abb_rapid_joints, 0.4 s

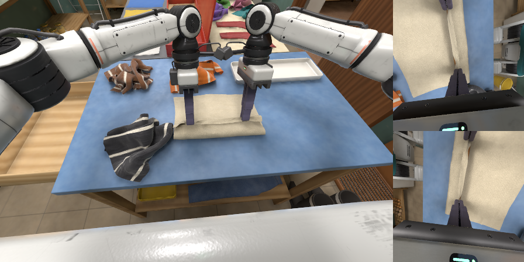R joints 83 33 -84 79 97 -103 -43, 460 -193 844, -32 0 -95, 95 1 -32, 2. L joints 87 1 -91 57 103 -98 -33, 459 -14 844, -32 0 -95, -95 0 32, 2. Torso joints 295. Base. Head -5 56. Camera 141 -6 1251, 56 -5 -83, -9 -100 0
T_ROB_R: MoveAbsJ [83.1,33.1,-84.5,79.2,97.4,-103.4,-42.9], vmax, fine, tool0;
T_ROB_R: g_MoveTo 1.7;
T_ROB_L: MoveAbsJ [86.8,0.8,-90.5,57.3,103.3,-98.1,-32.6], vmax, fine, tool0;
T_ROB_L: g_MoveTo 1.5;
Set_torso [294.6];
Set_base [0.0,0.0,0.0];
Set_head [-5.0,56.0];

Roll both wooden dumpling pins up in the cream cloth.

T_ROB_R: MoveAbsJ [82.9,31.3,-84.6,74.8,97.5,-104.2,-45.4], vmax, fine, tool0;
T_ROB_R: g_MoveTo 0.0;
T_ROB_L: MoveAbsJ [86.3,-1.4,-90.5,51.4,103.4,-99.5,-36.1], vmax, fine, tool0;
T_ROB_L: g_MoveTo 0.0;
